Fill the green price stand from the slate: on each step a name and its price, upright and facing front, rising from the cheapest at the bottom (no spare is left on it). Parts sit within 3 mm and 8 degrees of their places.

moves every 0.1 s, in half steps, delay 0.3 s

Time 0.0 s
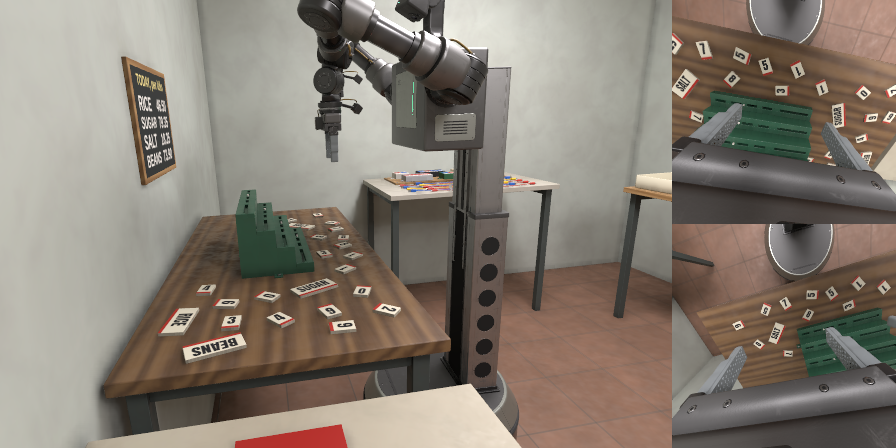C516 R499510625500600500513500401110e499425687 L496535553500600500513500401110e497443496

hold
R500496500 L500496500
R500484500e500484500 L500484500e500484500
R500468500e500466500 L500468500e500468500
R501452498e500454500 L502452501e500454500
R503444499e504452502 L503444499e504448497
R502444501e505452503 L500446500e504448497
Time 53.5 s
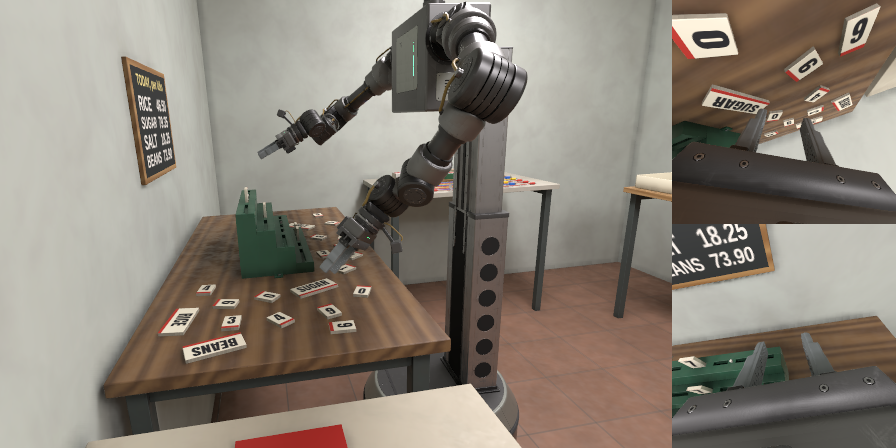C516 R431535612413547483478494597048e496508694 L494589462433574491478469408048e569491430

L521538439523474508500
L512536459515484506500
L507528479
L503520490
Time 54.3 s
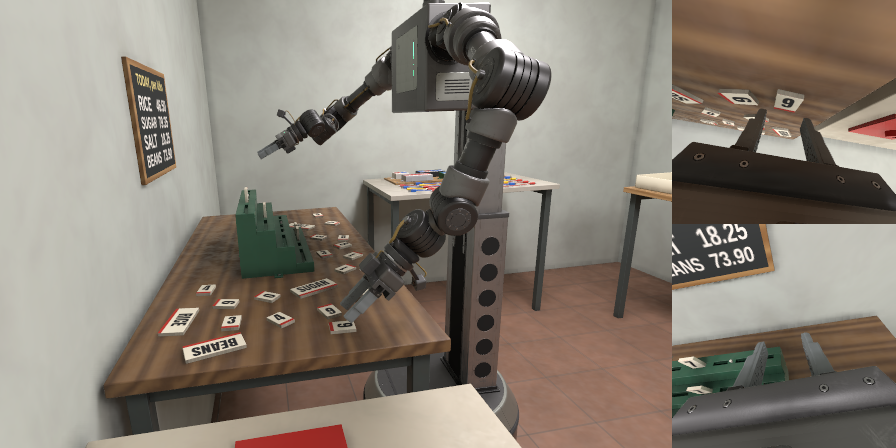C516 R431535612413547483478494597048e496508694 L502601437430571491512500401048e574495431

hold
L503510499
L506520501500498500500
L506524501
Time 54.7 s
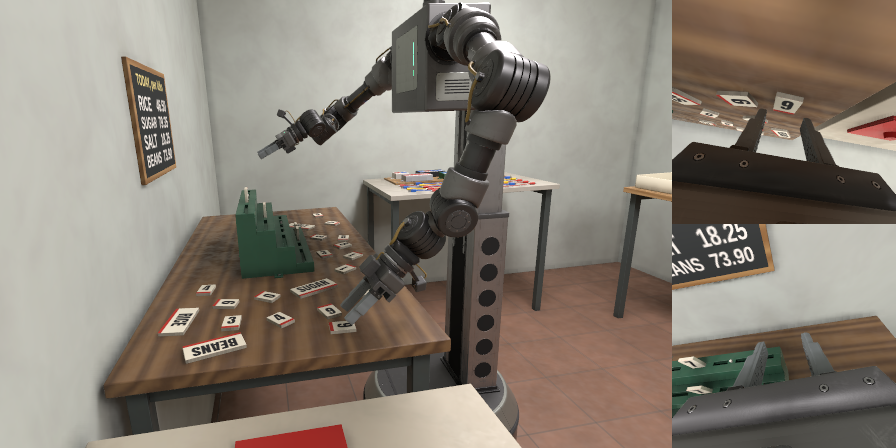C516 R431535612413547483478494597048e496508694 L502601437430571491513500401048e574495431

L502520501
L500514500
L500508500500500500479
hold
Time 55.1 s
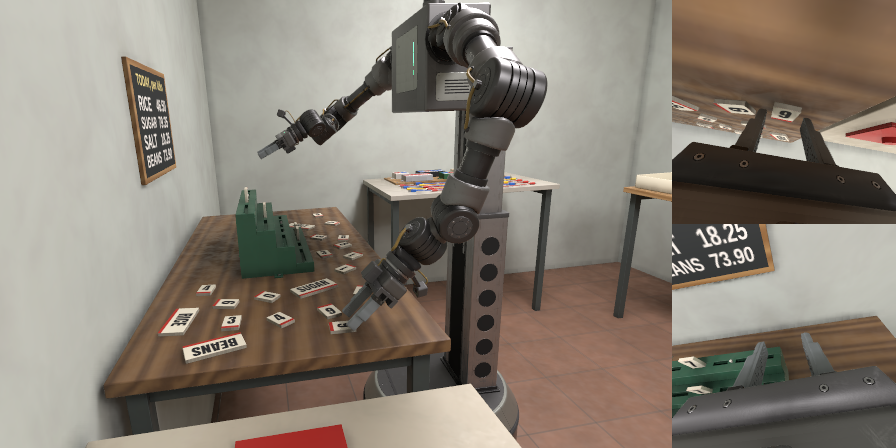C516 R431535612413547483478494597048e496508694 L503605437430571490514500401048e573498433

hold
hold
hold
hold
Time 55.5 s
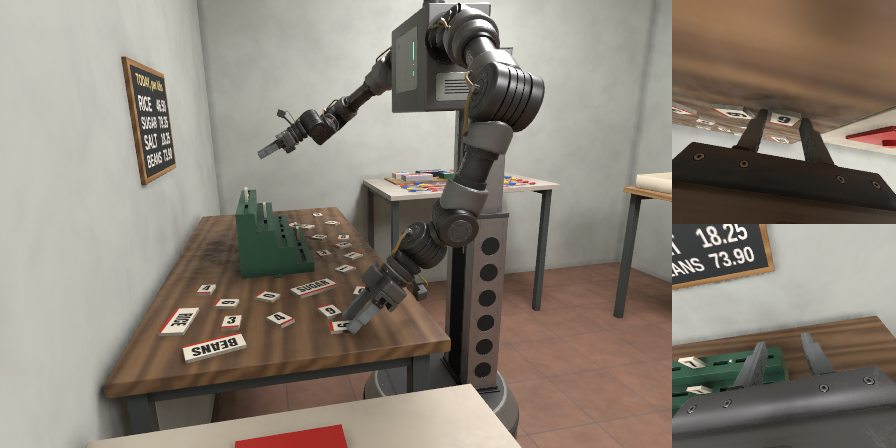C516 R431535612413547483478494597048e496508694 L503606437430571490514500401035e573499433

Le491498500
hold
L500500500e478494500
Le471492499
hold
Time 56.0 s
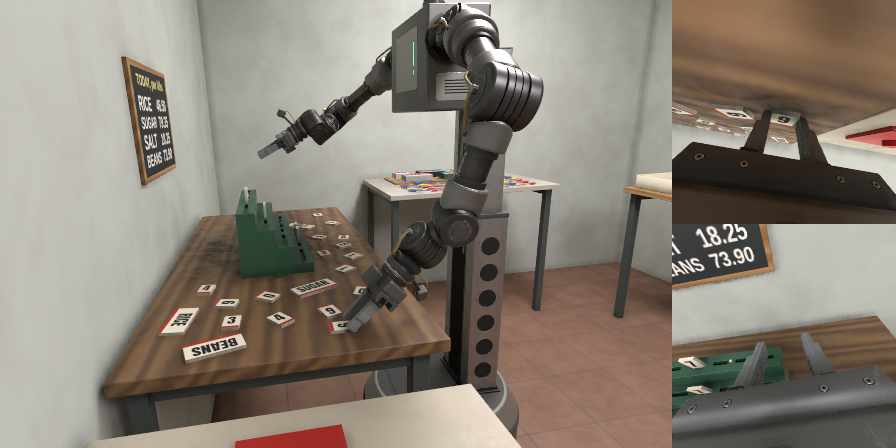C516 R431535612413547483478494597048e496508694 L503606437430571490514500401035e572499433

Le478494500
L501492503
L499482506
L499462511498500499500
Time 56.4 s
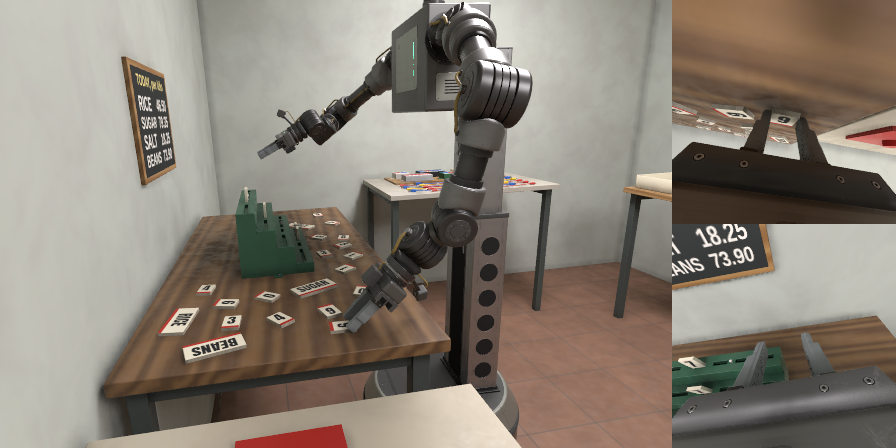C516 R431535612413547483478494597048e496508694 L503606438430571490514500401035e567497433

L497442514496502500500
L496422525488510501500
L494406533478520500500
L488398544462530498500
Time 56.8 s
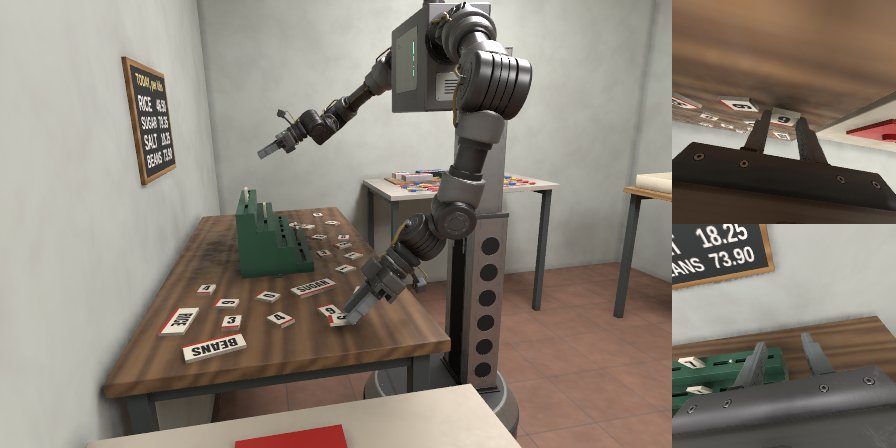C516 R431535612413547483478494597048e496508694 L502599439430571489514498401035e569492430

L481400553450538496500
L474414563444542495500e497476494
L469428567443544493500
L463438571442544490500
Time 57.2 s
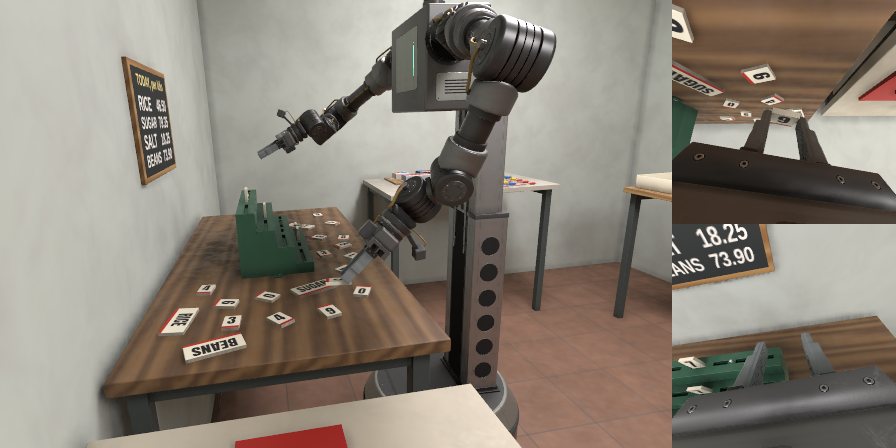C516 R431535612413547483478494597048e496508694 L500580448429569486494474404035e574481426

L461446574443542488500
L457450582444542486500
L456454583446542483500
L455460582448540482500e425538526
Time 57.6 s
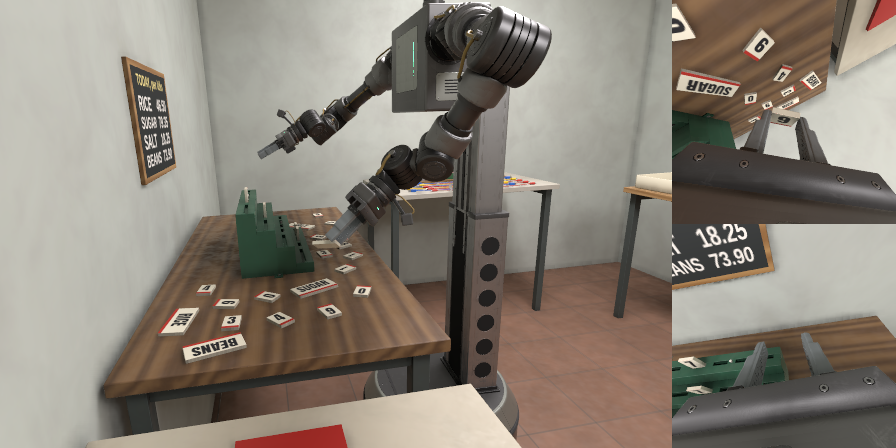C516 R431535612413547483478494597048e496508694 L494566462428566480465440428035e569482427

L456466576455536483500e421544535
L470478554468526488500e440540532
L482488531481516493500e466528523
L490496524491510495500e459506517
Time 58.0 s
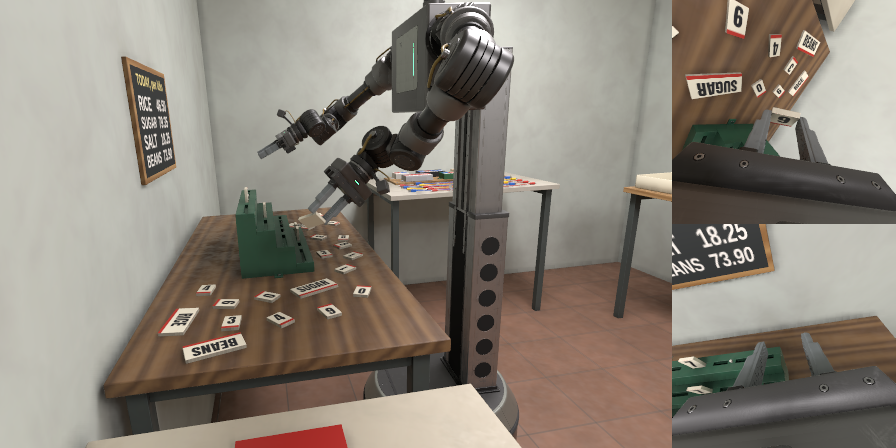C516 R431535612413547483478494597048e496508694 L485557479430567476442427465035e554490433

L493500530496508495500e416470522
L490494519493508496500e385432526
L487488504488506496500e412436522
L490490506487506495500e454468514
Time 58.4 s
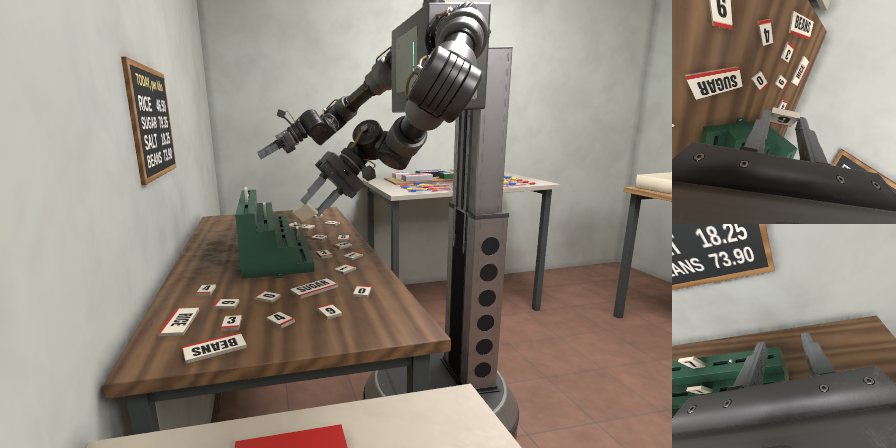C516 R431535611413547483478494597048e496508694 L482556486431568477435427477035e543491437

L491492522486510493500e485508512
L477484549477522488500e488544523
L462476573467532481500e468560544
L449476589462540478500e443556565
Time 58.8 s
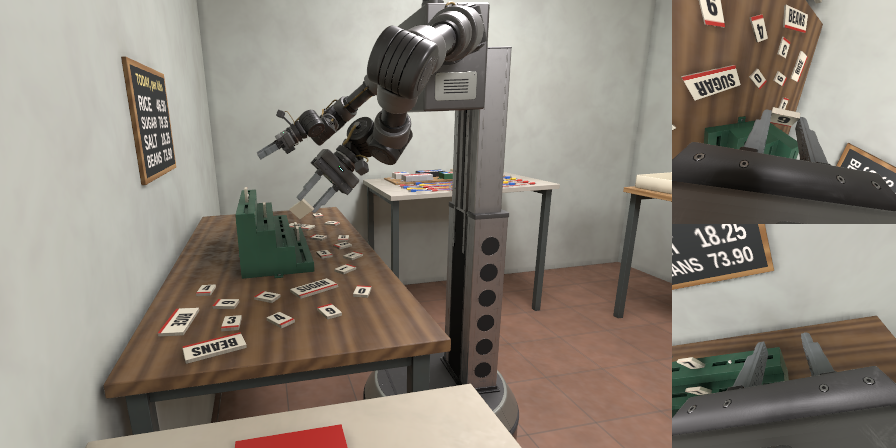C516 R430536612413547483478494597048e496508694 L479554488432569475432428488035e531484441

L443478596461542475500e429544580
L443478601461546475500e428540591
L444480604462548473500e431540597
L443482601464548474500e444544599
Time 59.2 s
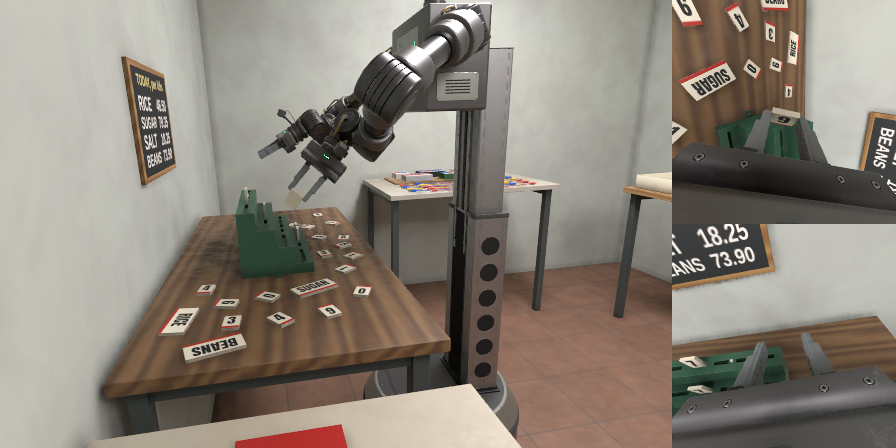C516 R431535612413547484478494597048e496508694 L471550505436572474423440523035e521495453

L440484606464550474500e461558606
L438490605466552473500e471558611
L435494608468552474500e475554620
L430496608470554475500
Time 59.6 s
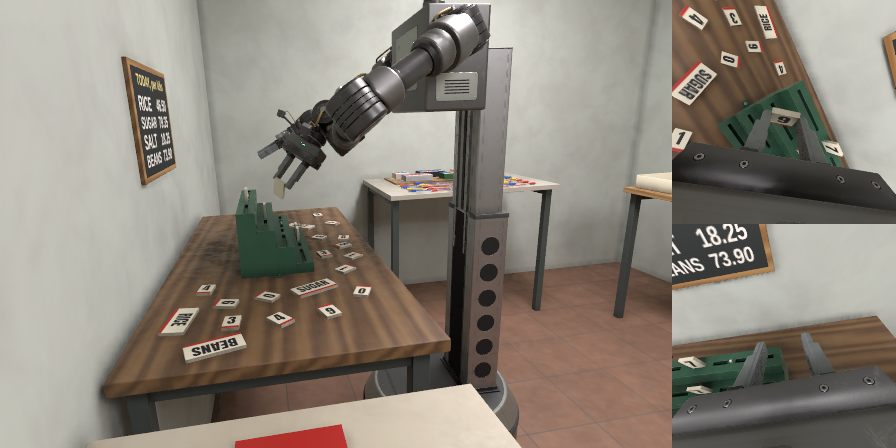C516 R431535612413547483478494597048e496508694 L459546526442577475429466561035e509505474

L429500605471552478500e501560636
L428506600473550479500e515558639
L429514592476548481500e519546636
L437518573482540486500e516524612
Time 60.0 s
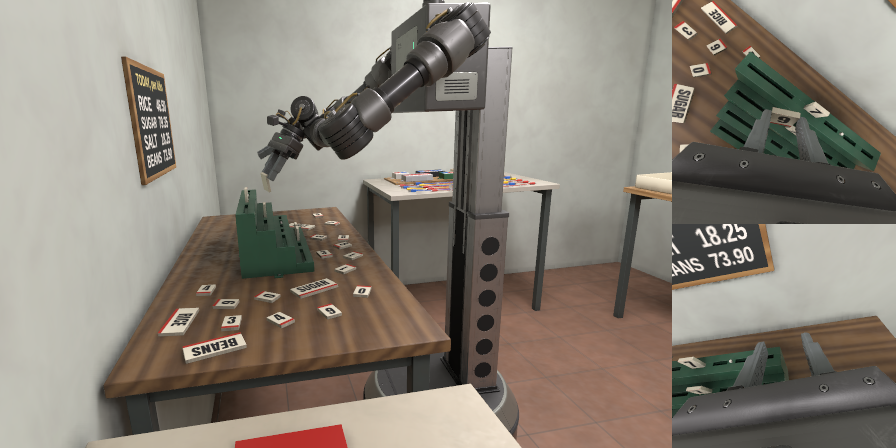C516 R431535612413547483478494597048e496508694 L445545548448583478452493588035e506516500

L446520555487532491500e512510585
L456522536492522494500e508502558
L467520521495514497500e504500536
L477516509
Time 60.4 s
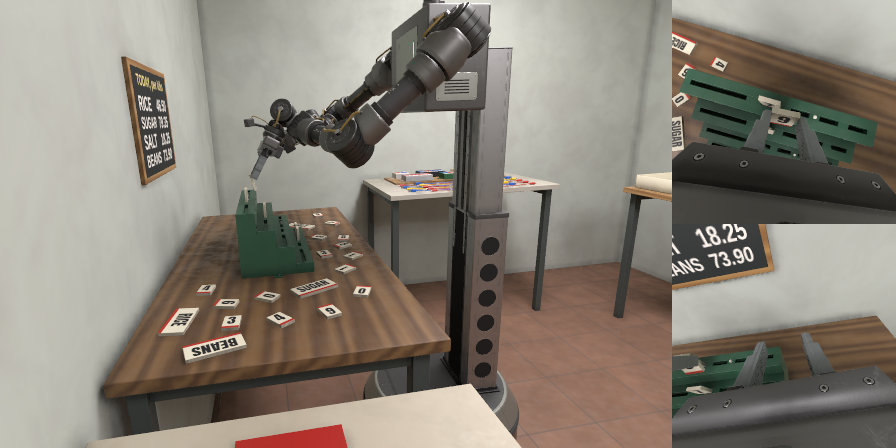C516 R431535612413547483478494597048e496508694 L432549564454586480479511597035e509522525

L487510502
L494504499
hold
L498500499500502500500
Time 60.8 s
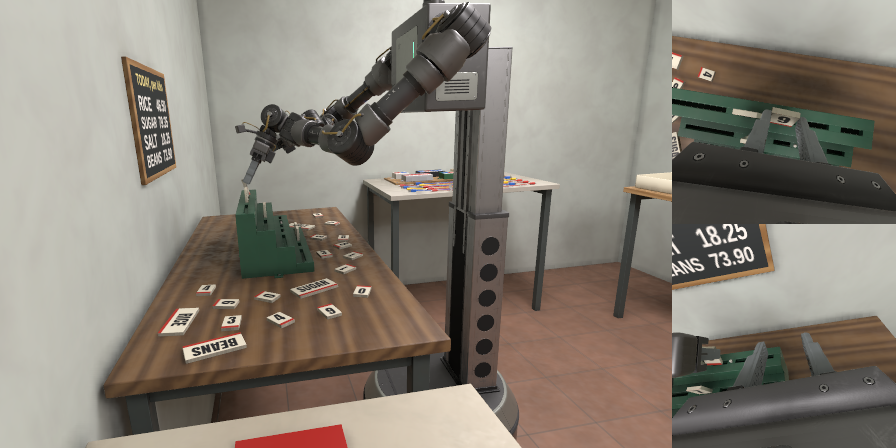C516 R431535612413547483478494597048e496508694 L427552567454587481485514598035e510522530

L500500500
L500500500500500500500
hold
L500502500
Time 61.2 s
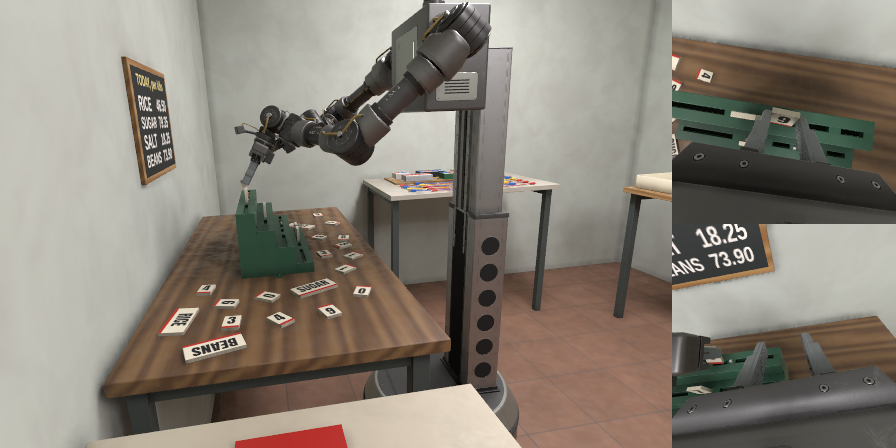C516 R431535612413547483478494597048e496508694 L427553567454587482486513598035e510522530

L502506501
L502510501
L497510501
L495508502
L495508504501500503500
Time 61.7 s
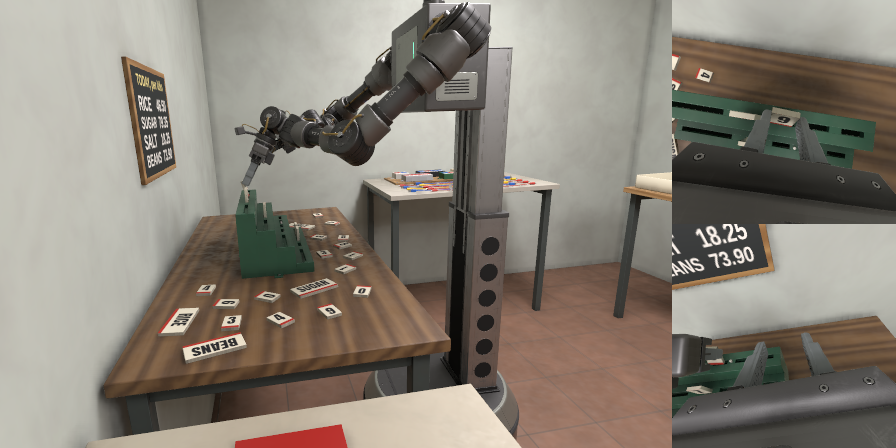C516 R431535612413547483478494597048e496508694 L427554567454587481486514598035e510522530

L499508506499500506500e503506486
L501506503500500513500
L503506499502498517500
L504506500503498520500
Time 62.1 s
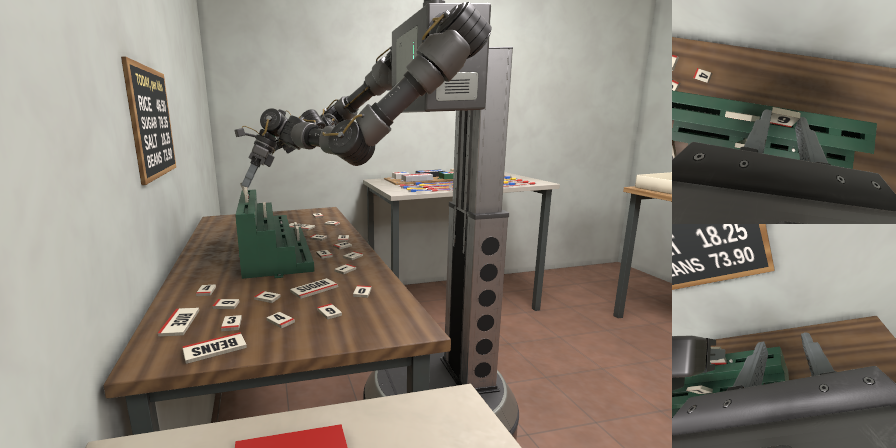C516 R431535612413547483478494597048e496508694 L426555568452585481485514598035e510523530

L504508500504498518500
L504508497505500516500
L504506497507500517500
L504506497508500515500
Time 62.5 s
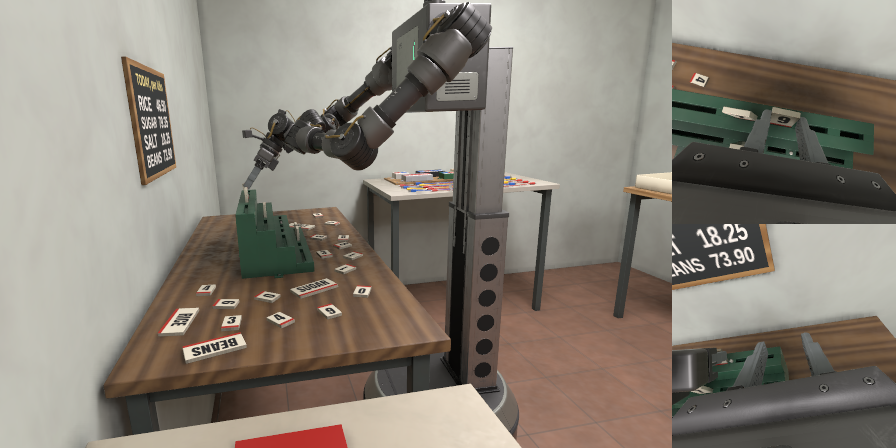C516 R431535612413547483478494597048e496508694 L427556568442579482483510598035e512525523

L504506497509500514500
L504506497507500513510
L504506497
hold
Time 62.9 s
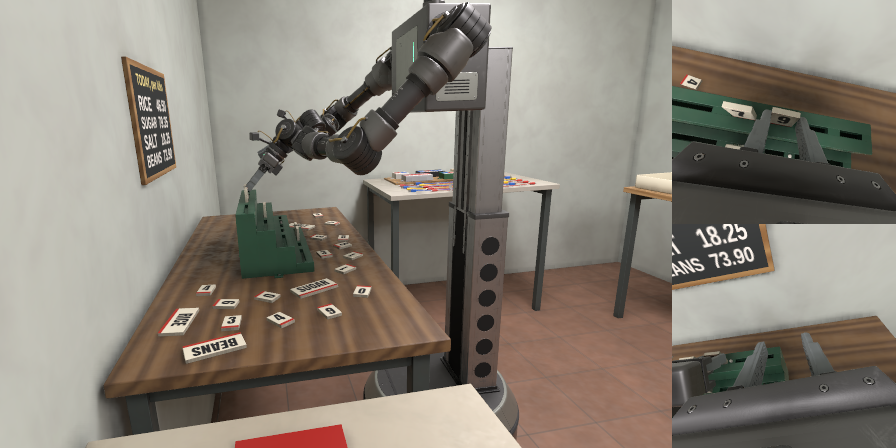C516 R431535612413547483478494597048e496508694 L428557568433573486482502598035e514527517

hold
hold
hold
hold
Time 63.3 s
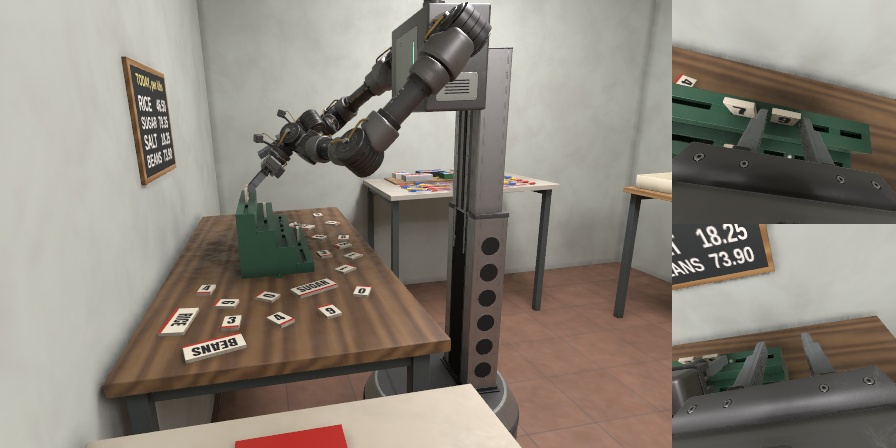C516 R431535612413547483478494597048e496508694 L429558568431571487482500598045e514528515

hold
hold
hold
hold
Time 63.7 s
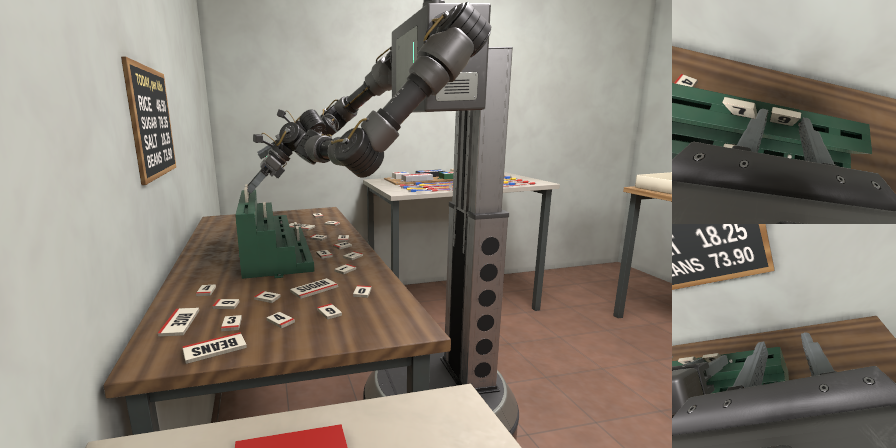C516 R431535612413547483478494597048e496508694 L429558568431571487482501598045e514528515

L500500500502500501500
hold
hold
hold
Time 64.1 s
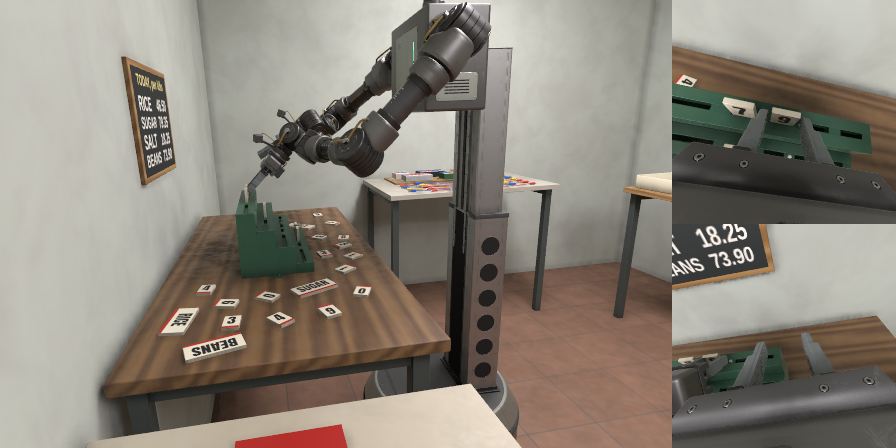C516 R431535612413547483478494597048e496508694 L429558568431571487482500598045e515528515

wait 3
L506496501
L517490502
L529482506
L541474508498500499500
